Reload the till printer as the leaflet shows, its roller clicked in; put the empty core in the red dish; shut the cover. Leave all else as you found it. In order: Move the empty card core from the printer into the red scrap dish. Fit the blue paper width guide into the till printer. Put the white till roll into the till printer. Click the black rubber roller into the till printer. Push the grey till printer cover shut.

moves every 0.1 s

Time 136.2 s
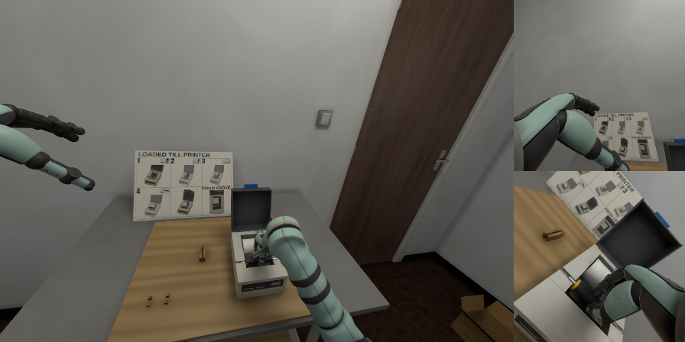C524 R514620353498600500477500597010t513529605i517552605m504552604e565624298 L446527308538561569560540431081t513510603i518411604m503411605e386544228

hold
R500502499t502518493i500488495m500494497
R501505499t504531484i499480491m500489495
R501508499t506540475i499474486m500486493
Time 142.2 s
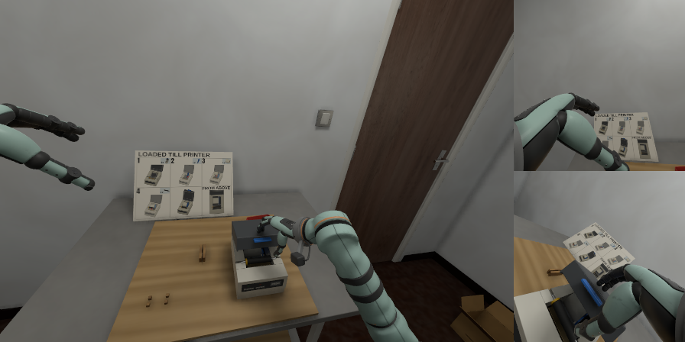C524 R518599351472594520444467576065t513501605i518578605m503578605e587619294 L446527308539561569560540431081t513510603i518411604m503411605e386544228

R506523485496491502500e504514473
R504518490497495501500
R502514494498498501500
R501511496
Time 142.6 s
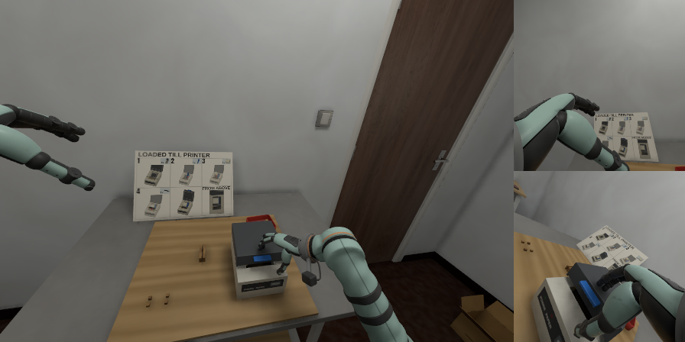C524 R520610345467594512437469571065t513501605i518578605m503579605e588624284 L446527308539561569560540431081t513510603i518411604m503411605e386544228

R501510496
R500507498
R499507499m500496501
Rm501494502
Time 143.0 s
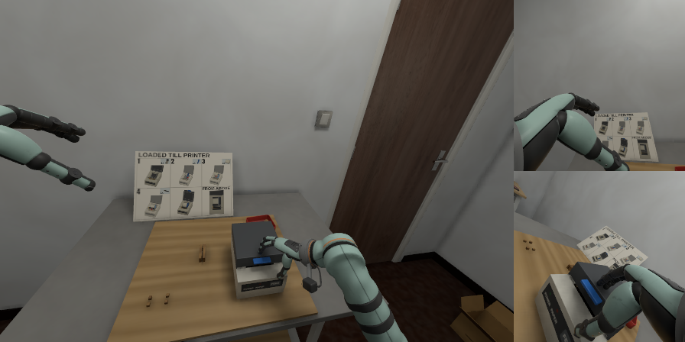C523 R520612345466593513437467571067t513501605i518578605m503583604e587625281 L445527308538561569560540431081t513510603i518411604m503411605e385544229

Rm501493502
Rm501492503
Rm501491503
R498505500497499498500t500496500i500504500m501494503
R498501500t500491499i500509499m501500503
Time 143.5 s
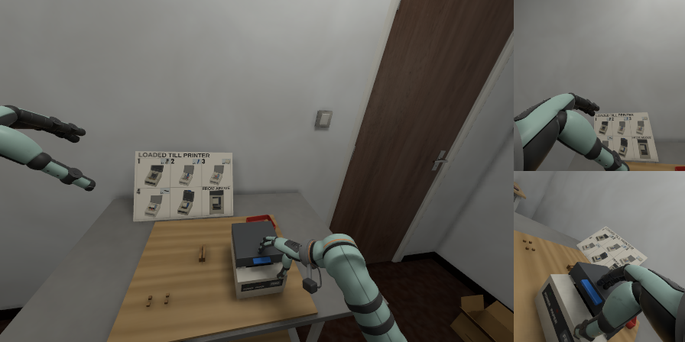C523 R520612345466593514437467570069t513500605i518579605m503583604e587626281 L445527309538561569560540431081t513510603i518411604m503411605e385544229

R498494501t500491499i500509499m501502503
R498482503m501503502e505488521
R499468504m500503500e506481530
R499461506m500503498
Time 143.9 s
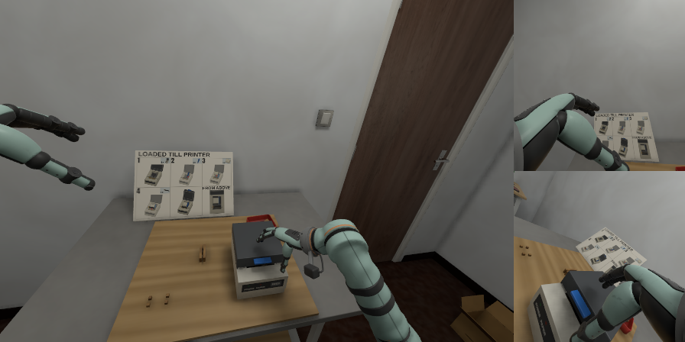C524 R520602346467594511437469571081t513491604i518588604m504586607e590620288 L446527308539561569560540431081t513510603i518411604m503411605e386544228

R499461508m499502498
R499469507
R498479505
R499489502
